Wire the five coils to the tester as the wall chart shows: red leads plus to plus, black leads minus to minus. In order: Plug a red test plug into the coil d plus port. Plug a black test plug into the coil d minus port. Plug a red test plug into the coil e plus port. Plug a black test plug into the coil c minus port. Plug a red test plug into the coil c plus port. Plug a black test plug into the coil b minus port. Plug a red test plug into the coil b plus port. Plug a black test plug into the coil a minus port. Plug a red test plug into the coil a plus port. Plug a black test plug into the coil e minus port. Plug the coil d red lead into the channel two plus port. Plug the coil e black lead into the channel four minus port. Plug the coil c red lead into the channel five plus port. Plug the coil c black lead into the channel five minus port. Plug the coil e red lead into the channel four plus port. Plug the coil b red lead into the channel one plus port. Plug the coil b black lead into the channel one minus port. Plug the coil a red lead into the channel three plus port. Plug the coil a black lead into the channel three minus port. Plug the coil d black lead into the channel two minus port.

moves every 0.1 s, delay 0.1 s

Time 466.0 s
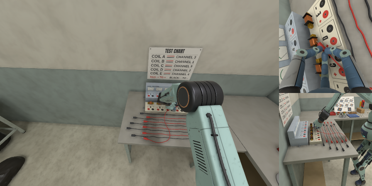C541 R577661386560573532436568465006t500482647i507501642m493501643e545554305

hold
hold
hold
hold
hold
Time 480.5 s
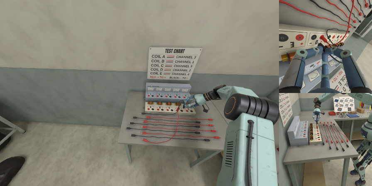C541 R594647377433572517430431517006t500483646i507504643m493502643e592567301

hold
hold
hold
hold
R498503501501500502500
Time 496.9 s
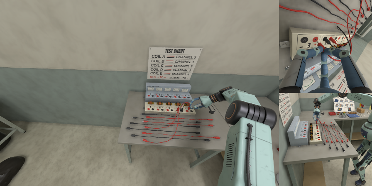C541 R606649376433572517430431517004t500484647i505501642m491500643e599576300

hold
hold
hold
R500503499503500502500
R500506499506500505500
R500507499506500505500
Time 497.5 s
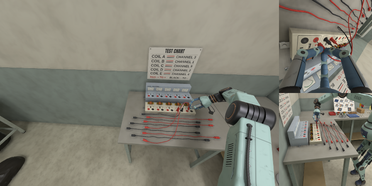C541 R606651376432571518431430516004t500484647i505501642m491500643e599576300

R500508499504500503500
R500508499
R499507500
R500505500
hold
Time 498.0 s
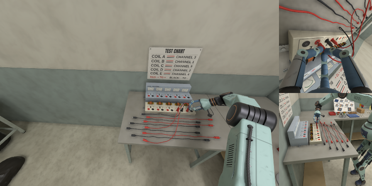C541 R605654376428566522434425511004t500485646i505502642m491501643e601578300

hold
R499502500
hold
R500504500
R501507500
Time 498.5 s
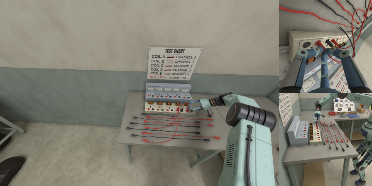C541 R605655376428566522435425512004t500485646i505502642m491501643e601578300

R501510500
R501512500
R501513500i486492489m514495492
R500514500i486492489m514495492
R500511500
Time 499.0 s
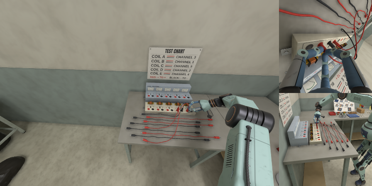C541 R606657376428566523435425511006t500485646i505506642m490504644e602581301

R499512500
hold
R498511501
hold
hold
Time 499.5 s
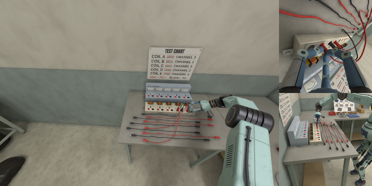C541 R607658376428566523435425511009t500485646i505509643m490507644e603582301

hold
R496506501t500499500i508501504m496500502
R495503501i510501505m495500503
R495500502i511501506
R496495502i509499504m496501503
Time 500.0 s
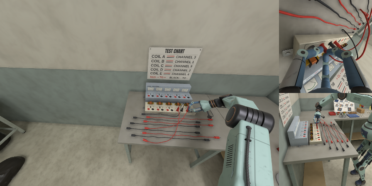C541 R607658376428566523435425511010t500485646i507508644m489507645e602581300

R497495500i502499500m499501501
R499496500i498499499m501500500
Rt500502500i497500498m502500499
hold
Rt500503500
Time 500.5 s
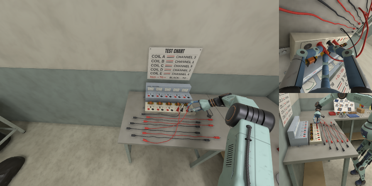C541 R605656376429566522434425512017t500483647i514508647m486508647e601579300

hold
R500499500t500503499
R504493499
R508485497
R512478496
R514472496t500499500
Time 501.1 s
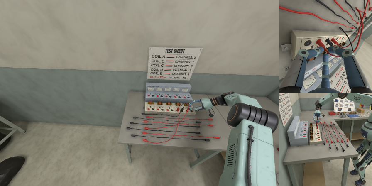C541 R608652375429566522434426512014t500486646i513508646m486508647e602578299

R513463495500501500500
R508459495498504500500
R491468493492512497500
R473482489487521495500
R462492487484526493500
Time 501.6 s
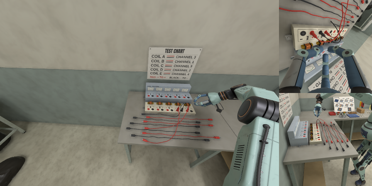C541 R609635372434570526435429526015t500485646i513508646m486508647e600565294

R459498486483528492500
R459500487483528492500
R458500488483527492500
R458500489483527493500
R458500489482528493500
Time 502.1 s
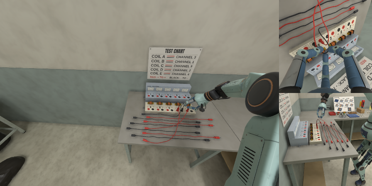C541 R587634366460586530454452575015t500485646i513508646m486508647e578536284

R458500489482529493500
R458501489482529493500
R458501489483528493500
R458501490483528493500
R458502490482529494500
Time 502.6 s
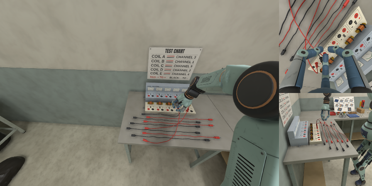C541 R565635360485598515497484599015t500485646i513508646m486508647e560528279

R458503490482529495500
R456504489483530498500
R455506488484530502500
R454509487486530507500
R454511487488530511500
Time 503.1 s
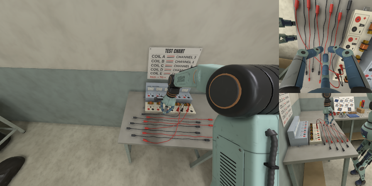C541 R542637353489599490549514586015t500485646i513508646m486508647e550531284

R454512486489530514500
R454512486490530516500
R455512486492529516500
R454513486492529516500
R454513485492530516500
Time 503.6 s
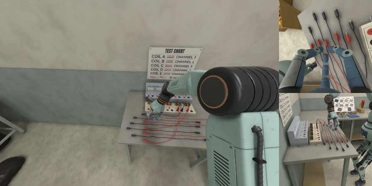C541 R518643346461591486577540550015t500485646i513508646m486508647e547533287

R455514485492530516500
R457516487493528515500
R460521489494525514500
R471526493496516509500
R482529497498508504500
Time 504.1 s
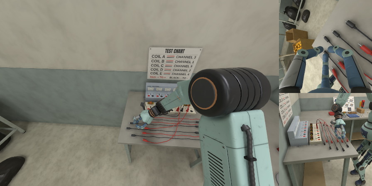C541 R491652339433575502575567499015t500485646i513508646m486508647e542534288

R488526500
R492521500
R496512500
hold
hold
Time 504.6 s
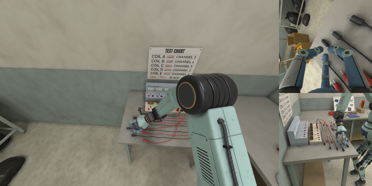C541 R486663339432573504573568496015t500485646i513508646m486508647e539542295

hold
hold
R495504501500505500500
R491508502500509500500
R490510502500509500500
R490510502500507500500
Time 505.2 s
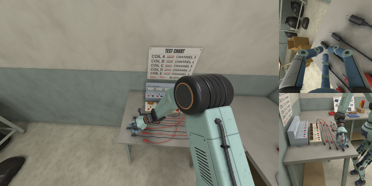C541 R484665340432573510572568489015t500485646i513508646m486508647e537542295

R491509501500504500500
R494508501
R497505500
hold
hold
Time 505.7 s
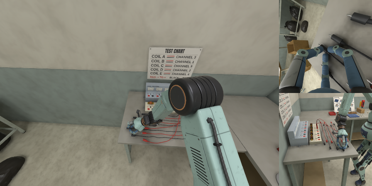C541 R480669341433573513572568486014t500485646i513507646m487507646e534545297

hold
Ri489494496m511494496
Ri484491490m516491490
hold
Ri490497493m510497493
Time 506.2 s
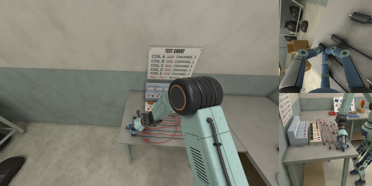C541 R480669341433573513572568486004t500485646i508502643m493501643e534545297

Rm510500495
Ri489500495
Rm510500495
Rm510500495
Rm510500495
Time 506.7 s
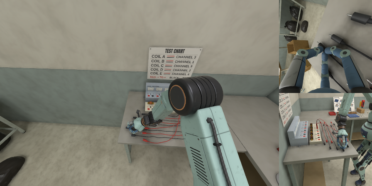C541 R480669341433573513572568486004t500485646i508502643m493502643e534545297

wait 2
R500491501
R500481501
R500469500
R502461501500500499500
R510457504500499495500
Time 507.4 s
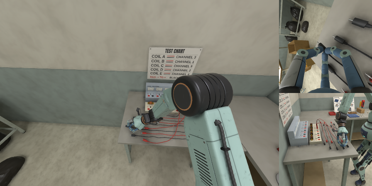C541 R480661341433573513572568486004t500485646i507502643m493502643e535540292

R520460507499498490500
R533469512498497484500
R543480516498496479500
R549485519498496476500
R550488519497496475500
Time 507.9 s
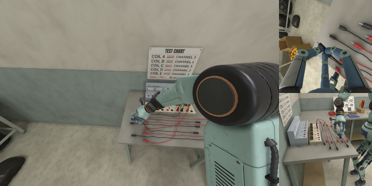C541 R494643345451586509586550488004t500485646i507502643m493502643e540528280

R550489519497495475500
R551489519498495474500
R551490519498496474500
R551491519498496474500
R549494521498495474500
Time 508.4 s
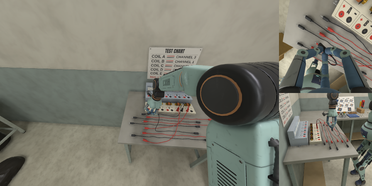C541 R523637354493600502600507494004t500485646i507502643m493502643e542529281

R547497523499495474500
R545500525500495473500
R543502526501495474500
R542505527501495474500
R541507527501495474500
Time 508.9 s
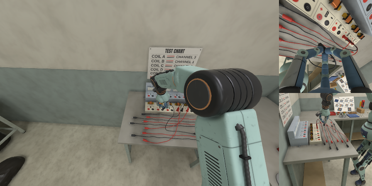C541 R550635367538592502592462502004t500485646i507503643m493502643e540536290

R538512525501495476500
R533518522501496479500
R521525514501497486500
R509530506501498493500
R503528500
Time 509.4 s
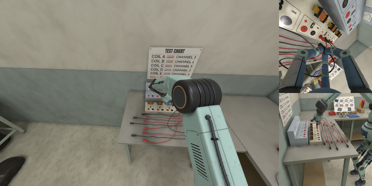C541 R569641378569572507572431507004t500485646i507502643m493502643e538550302

R501522499
R500512500
hold
hold
hold
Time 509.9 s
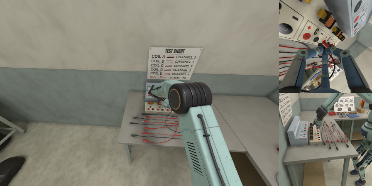C541 R570650379571570508570429507004t500485646i507502643m493502643e538555305

hold
R501505500500500498500
R502509501500500496500
R502509501
R501507500
R499506499
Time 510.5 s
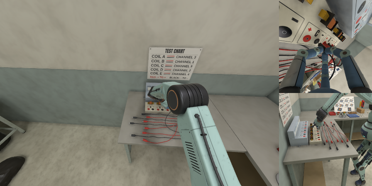C541 R570653379573568508567427507004t500485646i507502643m493502643e537558306

R497506499
hold
hold
Ri490496494m510497494
hold
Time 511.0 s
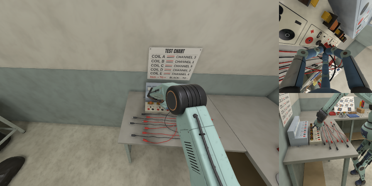C541 R570654379573568508567426507005t500485646i507505643m493504644e536559307

R500503500
R499506500
R498508499
R498509499
R499511500
R499512500
